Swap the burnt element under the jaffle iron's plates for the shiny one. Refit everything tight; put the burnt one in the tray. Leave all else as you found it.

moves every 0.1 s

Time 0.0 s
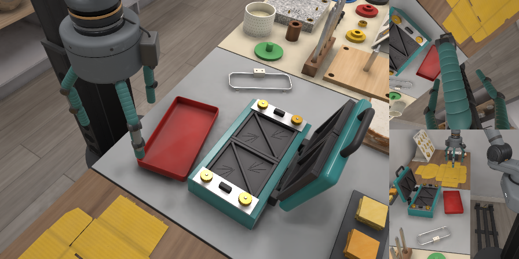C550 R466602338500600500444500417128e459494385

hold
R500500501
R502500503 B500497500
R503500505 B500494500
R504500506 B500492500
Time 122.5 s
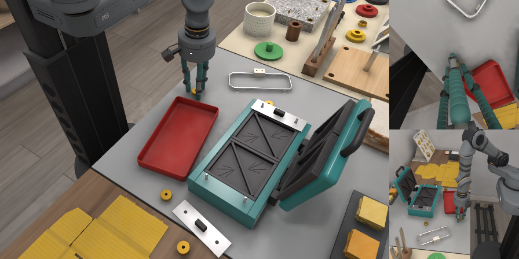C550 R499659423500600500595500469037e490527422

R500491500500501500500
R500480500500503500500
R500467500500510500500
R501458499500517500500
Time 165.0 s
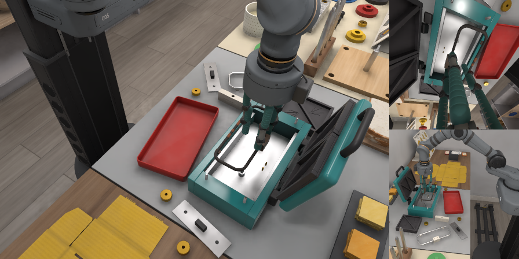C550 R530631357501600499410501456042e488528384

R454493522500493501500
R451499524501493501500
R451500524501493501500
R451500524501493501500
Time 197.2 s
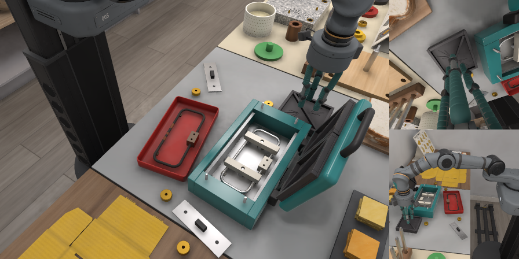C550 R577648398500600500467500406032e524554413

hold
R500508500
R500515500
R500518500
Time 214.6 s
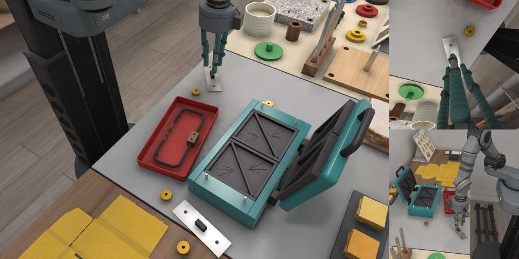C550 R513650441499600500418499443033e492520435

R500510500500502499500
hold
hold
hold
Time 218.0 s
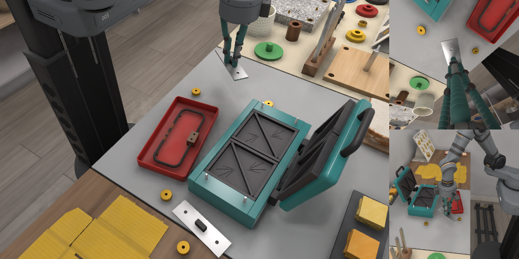C550 R526632422499600501437500423015e489513420

R529500461499482499500
R530500461499482499500
R530500461500482499500
R530500461500483499500
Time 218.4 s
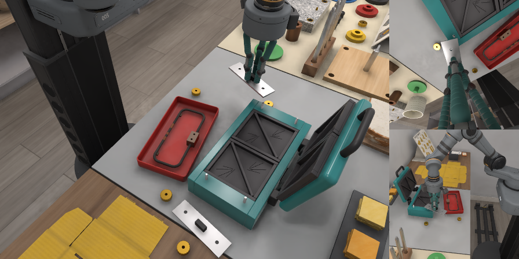C550 R538632405499600501459500409015e495519411

R529500461499483499500
R529500461499482499500
R528501464499483499500
R521506473499488499500
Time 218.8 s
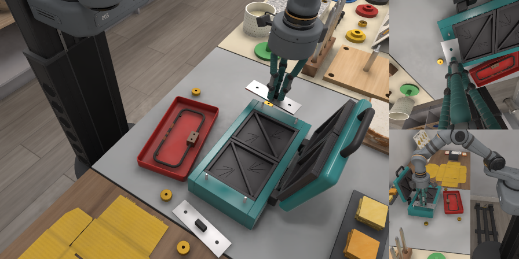C550 R550632388499600501484501401015e503528403

R513511484499493499500
R506508493
R502502498500499499500
hold
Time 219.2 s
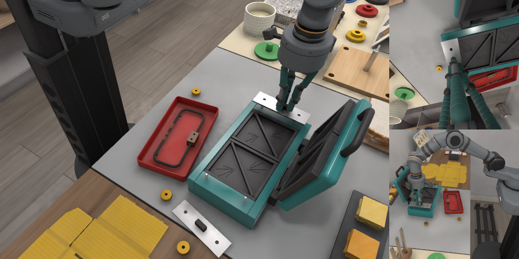C550 R554635383500600500490500400015e505532400

hold
R499502500
R499505500500499500500
R500507500
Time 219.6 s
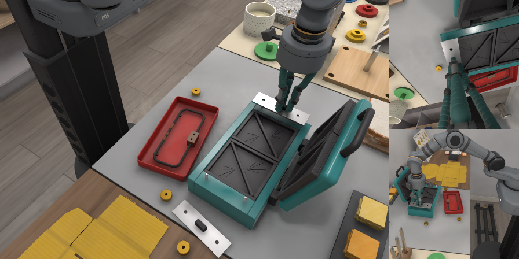C550 R553636383500600500491500400015e505533400

R500506500
R500504500
hold
hold
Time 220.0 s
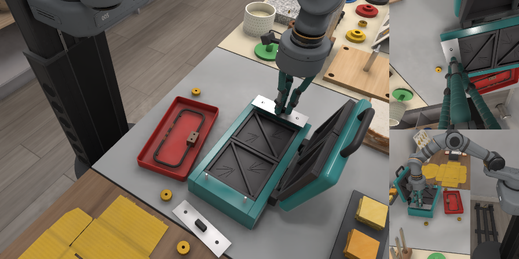C550 R553638383500600500491500400015e506534400

hold
R500504500
R500508500
R500509500
R500508500
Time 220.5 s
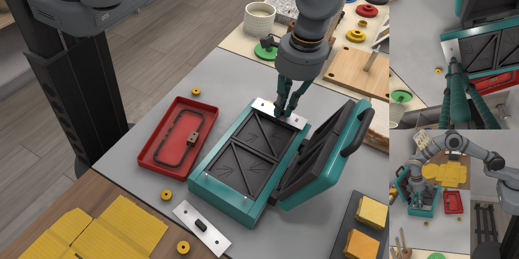C550 R553641383500600500491500400015e507535400

R500505500
hold
hold
R500500500500500500515
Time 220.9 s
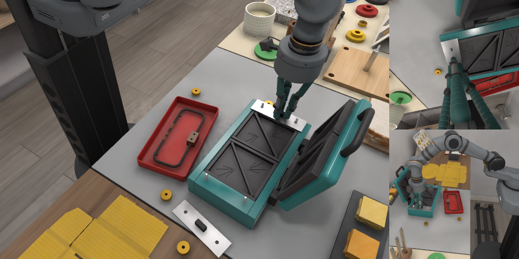C550 R553642383500600500491500400015e507536399

hold
hold
hold
R500499500
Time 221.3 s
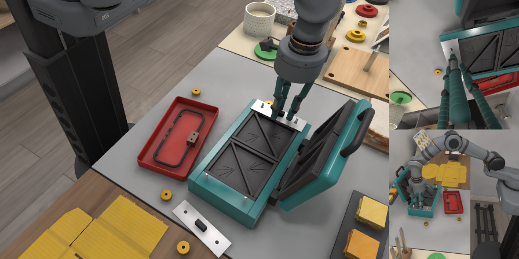C550 R553642383500600500491500400030e507536400

R500491500500499500500
R498482502500497500500
R489480508500492500500
R478483515500486500503e480479506
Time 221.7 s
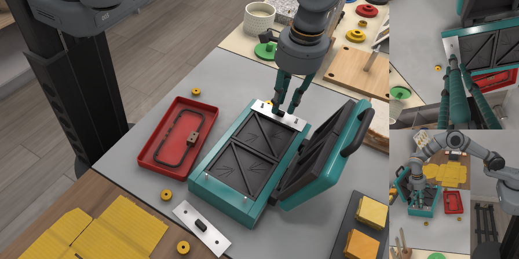C550 R552636385500600500497500400030e504531401

R469490521500482500503
R462497525500482501500
R460500527500482501500
R461500528500482501500
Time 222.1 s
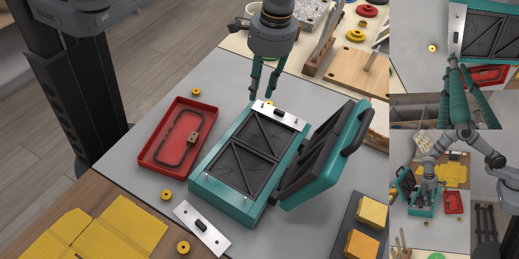C550 R537634395501600500524499403033e493521405

R460500528500482501500
R459500527501482501500
R460500527501482501503
R460500527501482501500
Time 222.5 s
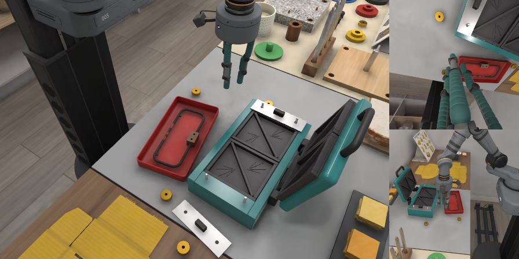C550 R520634408501600499549499413033e483514411

R460500528501482501500
R461501527500482501500
R465506524500482501500
R471513519501483501500
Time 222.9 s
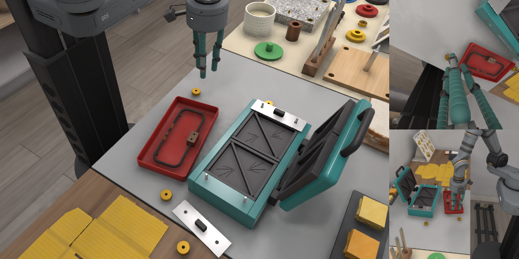C550 R503635419501600499571499430036e475509418

R483526512501483501500
R494537505500484501500e524525507
R499537501500486501500e523529503
R500528500500489500500e516524502
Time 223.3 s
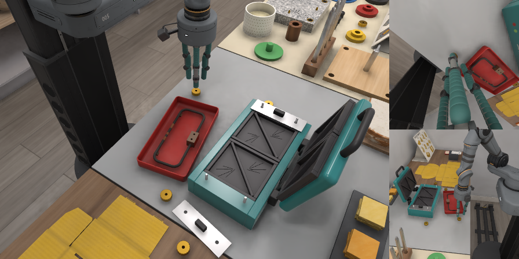C550 R499649423500600500586500449036e483518421

R499515499500494500500e507512500
R500505500
hold
hold
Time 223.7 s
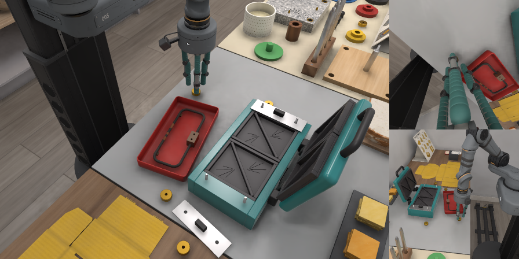C550 R499653423500600500589500454036e485521421

R500506500
R500513500
R501515500
R501513500
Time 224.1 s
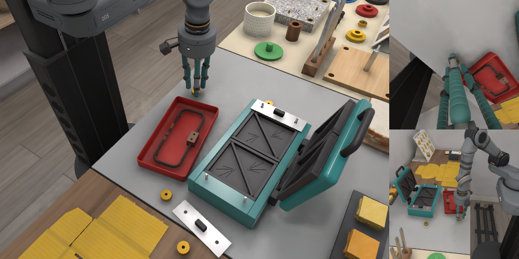C550 R499657423500600500589500453036e488525422

R500507500
R499502500
Re493501497
R500500500500500500483
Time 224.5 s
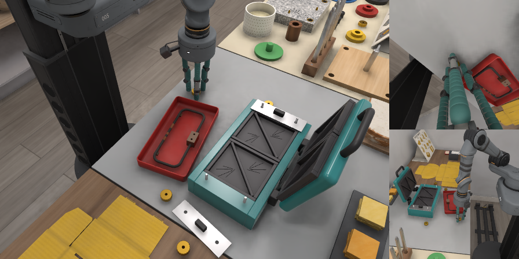C550 R499659423500600500588500453036e487527422

hold
hold
hold
hold
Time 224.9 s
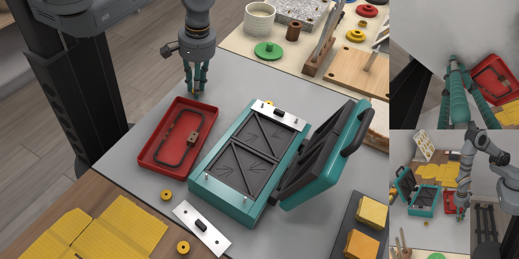C550 R499659423500600500589500454026e487527422

hold
hold
R500500500500500500490
hold
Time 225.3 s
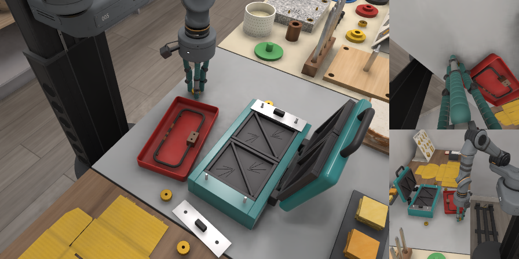C550 R499659423500600500589500453025e487527422

hold
hold
hold
R500486500500496500500
